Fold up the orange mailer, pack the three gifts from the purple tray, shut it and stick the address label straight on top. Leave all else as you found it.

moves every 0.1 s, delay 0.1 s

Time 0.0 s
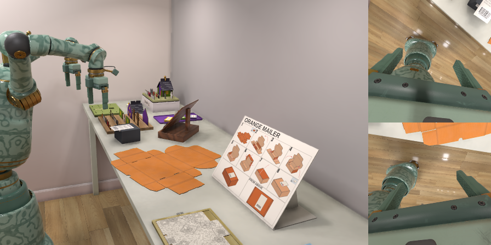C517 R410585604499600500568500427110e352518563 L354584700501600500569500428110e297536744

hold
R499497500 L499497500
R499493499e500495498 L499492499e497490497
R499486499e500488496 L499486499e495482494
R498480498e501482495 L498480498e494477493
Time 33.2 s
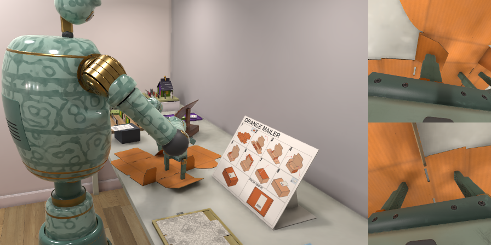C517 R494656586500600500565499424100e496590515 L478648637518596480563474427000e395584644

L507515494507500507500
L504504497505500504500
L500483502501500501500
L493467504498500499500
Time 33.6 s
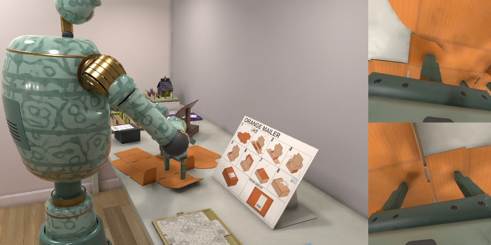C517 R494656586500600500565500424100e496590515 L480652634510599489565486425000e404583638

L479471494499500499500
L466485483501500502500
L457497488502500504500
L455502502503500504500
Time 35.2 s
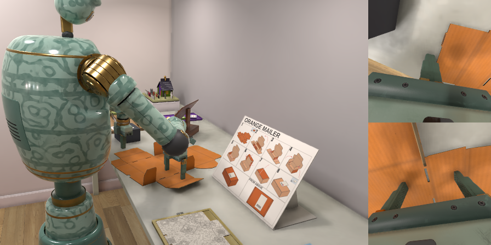C517 R494656586500600500565500424100e496590515 L427653657498600503566503425000e358580657

L501501501
L503506501
L504511501
L504508499500501500500
L505502497
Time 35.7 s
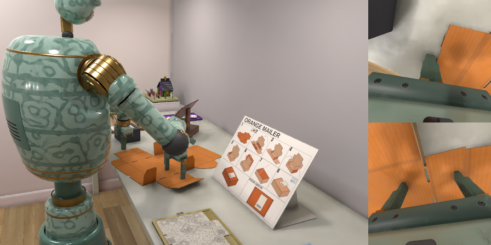C517 R494656586500600500565500424100e496590515 L428655657498600502566503425000e359581656

L507502494
L508501493
L507496494498500499500
L505490496496500497500
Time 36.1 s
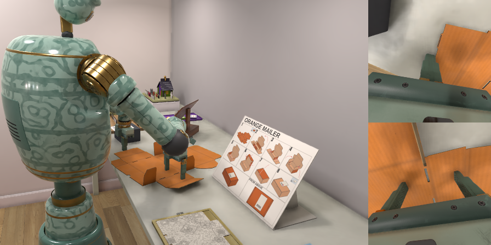C517 R494656586500600500565500424100e496590515 L429655655498600503565504424000e361582655

L507484494492500493500
L510481491489500490500
L513479488487500488500
L517479484486500488500
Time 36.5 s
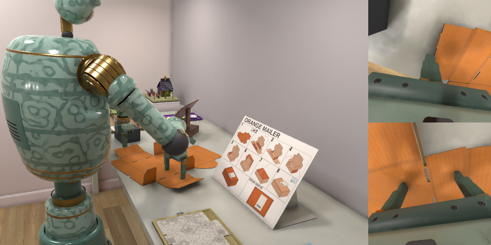C517 R494656586500600500565499424100e496590515 L430649654505600494565492424000e357579657

L520483481487500488500
L517489482488499489500
L496495499490499491500
L474499512493500494500
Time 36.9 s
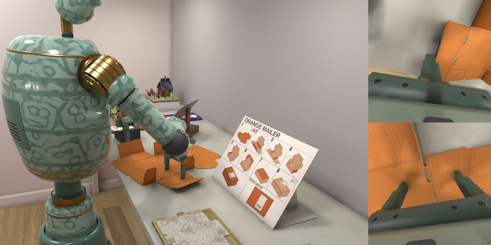C517 R494656586500600500565500424100e496590515 L436642648520595476562469428000e353578658

L469501495501500501500
L475502468510500509500e487499497
L482507454514500514500e503510495
L488512455515500514500
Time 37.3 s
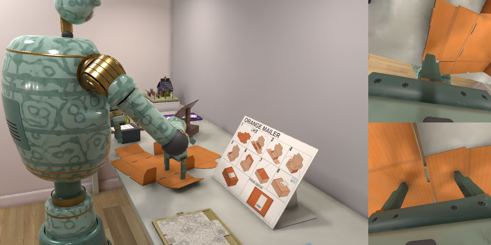C517 R494656586500600500565500424100e496590515 L424642644519596478562471427000e343575657

L494524463515500514500
L500531473514500512500
L503522485509500508500
hold
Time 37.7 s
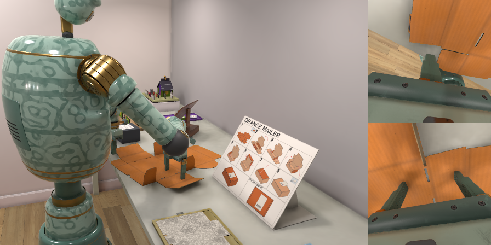C517 R494656586500600500565500424100e496591515 L421651628501600500566499424000e353585652

hold
L500500501
hold
hold
L500505501
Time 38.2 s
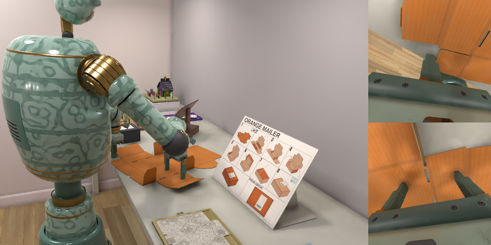C517 R494656586500600500565500424100e496591515 L421653627498600503566504425000e356587651

L499509500
L501507498
L504502496
L506501494
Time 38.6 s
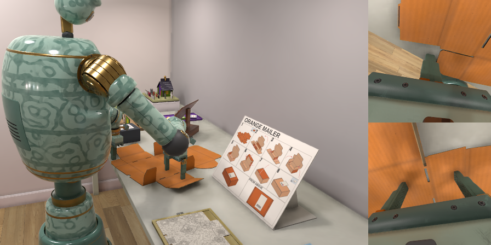C517 R494656586500600500565500424100e496591515 L421655626498600503565504425000e355588650

L507500494
L506496496498500499500
L506490496496500496500
L507484495492500492500
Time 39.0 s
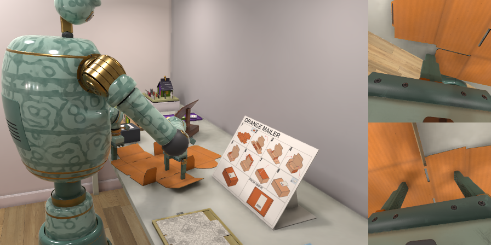C517 R494656586500600500565499424100e496591515 L422655625497600503566504425000e357589650

L509480493488500490500
L513477489487500488500
L517476484487500488500
L521480481488500488500
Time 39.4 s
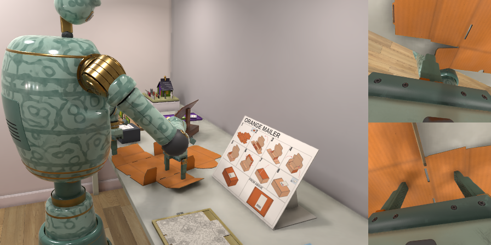C517 R494656586501600500565499424100e496590515 L423647622509599489565486425000e351584652

L519487483489500490500
L500497503493499494500
L480507524
L478525526
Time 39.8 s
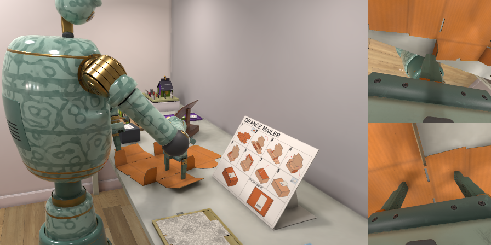C517 R494656586500600500565500424100e496591515 L428641618521594475562467429000e347583653

L487538515
L502528498
L514507486
L519486481
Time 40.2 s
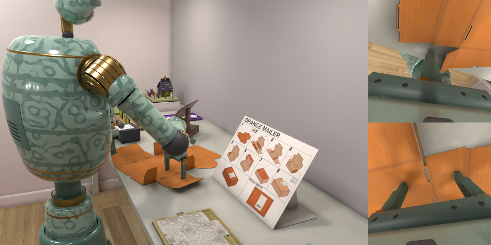C517 R494656586500600500565500424100e496591515 L423653624522594474562466429000e342583651

L520474479
L524479475
L527490472
L526504473503500502500
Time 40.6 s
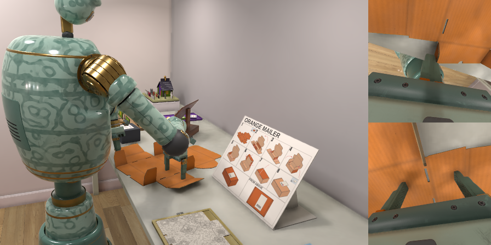C517 R494656586501600500565499424100e496590515 L431645614522594474562466429000e350587650

L523514476506500505500
L516519483508500507500
L511519489508500508500
L507514494507501507500
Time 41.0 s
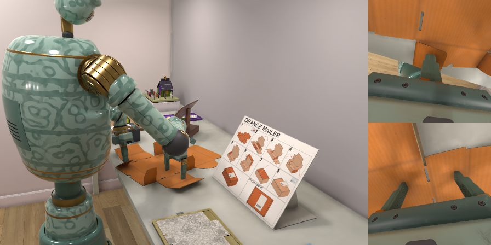C517 R494656586500600500565500424100e496591515 L440650604516597482564476427000e365594644

L504504497505501504500
L499483502501500500500
L495467504498502498500
L496475498499512499500
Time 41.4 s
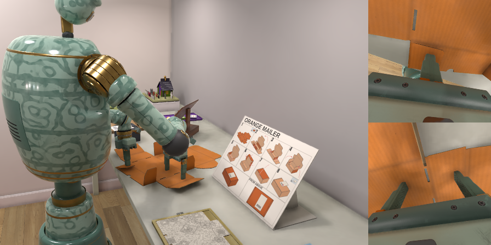C517 R494656586500600500565500424100e496591515 L442650602510599489564485425000e372595642

L499491489501523500500e509499500
L500500483502529500500
L500502483502530500500
L500502483503531500500
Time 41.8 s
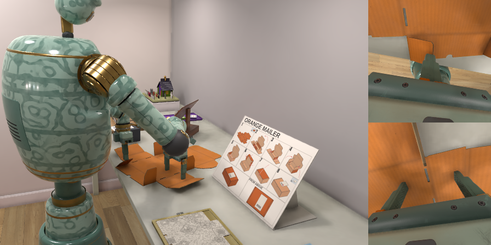C517 R494656586500600500565500424100e496591515 L440644598508599487541485410000e374593643

L500502483503530500500
L500502484502529500500
L500503485502529500500
L499505485503530500500
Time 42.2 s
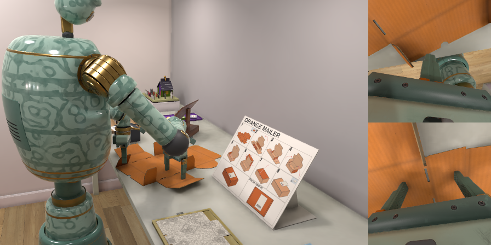C517 R494656586500600500565500424100e496591515 L440645591503599489497489401000e381594641

L499507486503530500500
L499510490502529500500
L498513493502529499500
L497515496502530499500e502505492
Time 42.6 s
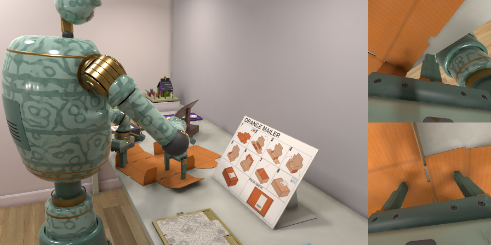C517 R494656586500600500565500424100e496591515 L439648585499600493454494412000e387594638

L497515498503528500500
L498510499502517500500
hold
L500500501500501500500
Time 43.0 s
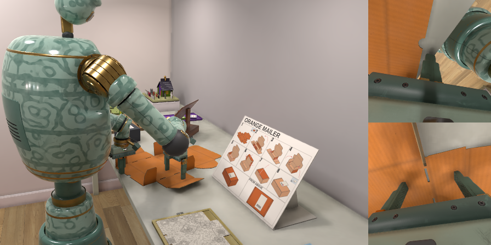C517 R494656586500600500565500424100e496591515 L438653583497600498425497434000e388596635

hold
R497511499 L501501501
R497512499 L502505500
R497514499 L503509499
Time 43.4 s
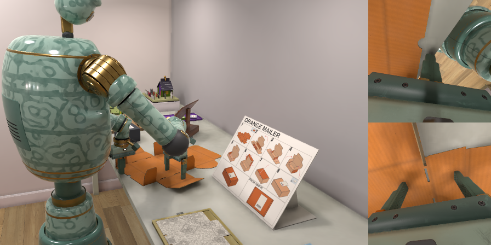C517 R494656586501600500565500424100e496591515 L438653584497600498424497435000e388595635

R498516499 L505507501
R498517499 L506502505
L508501507
L508500507
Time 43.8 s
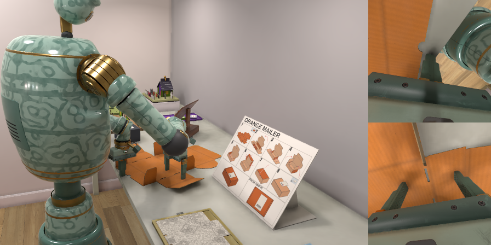C517 R494656586501600500565500424100e496591515 L439656584497600498424497435000e388596635

L507496507501499498500
L506490505503499496500
L508483507505500494500
L510480508506500493500
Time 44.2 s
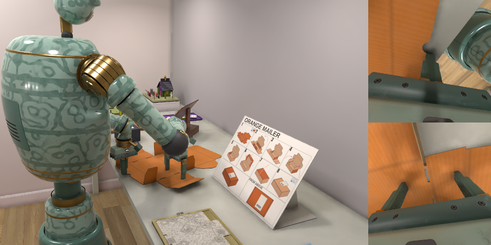C517 R494656586501600500565500424100e496591515 L440654585499600500425499434000e389595635

L513478511506500493500
R497517498 L516478513506500493500
L518481515505500494500
L517485513502500497500
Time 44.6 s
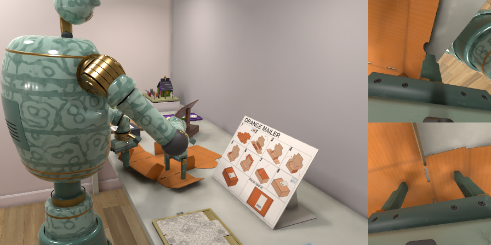C517 R494656587501600500565500424100e496591515 L443645588508599507425510435000e391592638

L506490503498500501500
L496495494495500504540
L500503498495500505540
L510511508496500504540
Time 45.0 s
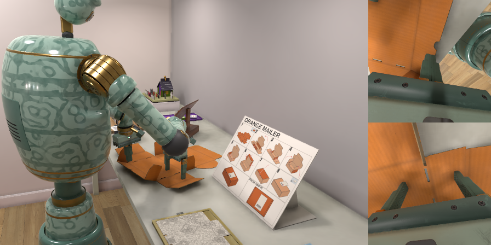C517 R494656587501600500565500424100e496591515 L445640589507600506425509435013e393590639

L511518508499500502540
L505521503501500499540
L501522501501500498515
L503521503501500498500
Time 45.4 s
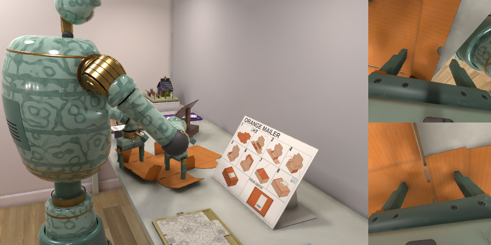C517 R494656587501600500565500424100e496591515 L448647591503600504425505434093e393592638

L513512511
L522502519
L521488519
L516478515499500501500
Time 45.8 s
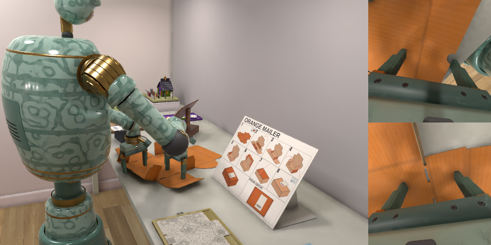C517 R494656587501600500565500424100e496591515 L453652595505600505425507435095e393592637

L520480519498500503500
L521487520496500504500
L522494522496499504500
L521502521496499504500
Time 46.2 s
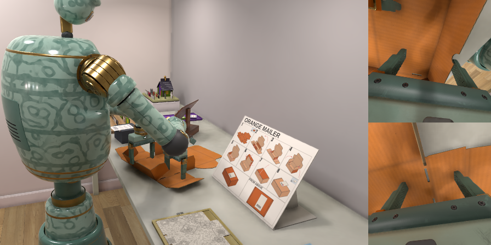C517 R494656587501600500564500424100e495591515 L460644600500600500424500435096e398587639

L514516513497500504500
L505528505498500503500
L502527503
L502520504
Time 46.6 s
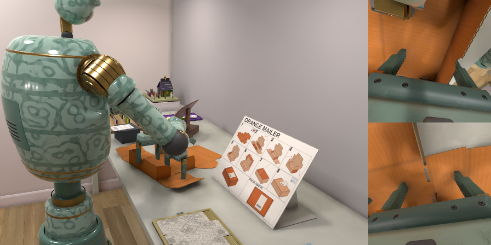C517 R494656587501600500564500423100e495591515 L464649605494600494425491435096e402586637

L503517504501499500500
R497515497 L503514504
R498500498 L503512504
R501484501499498502460
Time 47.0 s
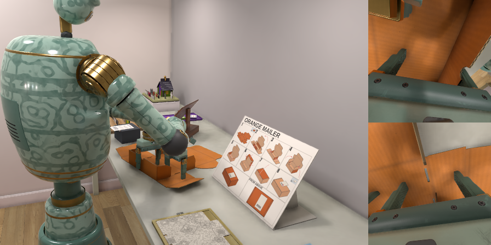C517 R494656587501600501564500423100e495591515 L464654604494600494425492435096e402588635

R513478511498499503460
R522485519496499505465
R527492523495499506500
R529493524495499506500
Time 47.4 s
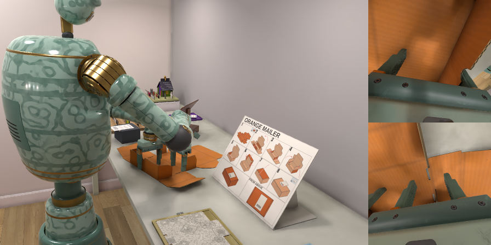C517 R499650590497600497565500424054e498587520 L466654605496600497425495434095e402588635

R528493524495500506500
R525493521495500505500
R516495514497500503500
R507499505
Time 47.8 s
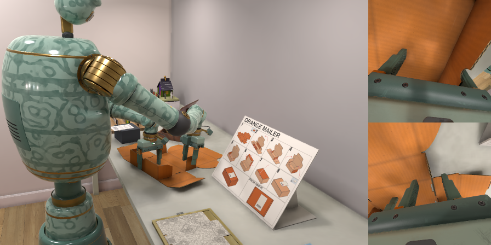C517 R511646600488599489565500424050e497579538 L466654605496600497425495434095e402588635

hold
hold
hold
hold
